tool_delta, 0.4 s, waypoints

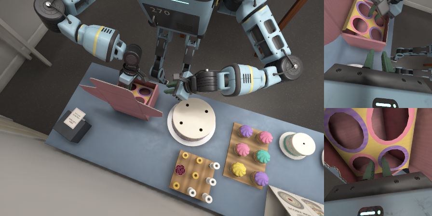R -193 729 354, -29 89 -35, -32 -44 -84, 20. L 12 658 329, -66 71 24, 34 0 94, 22. Base. Camera 819, -2 94 34, 100 2 0

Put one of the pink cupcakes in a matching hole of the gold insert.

R504492520517500497495 L501501500500501501500 B500500500
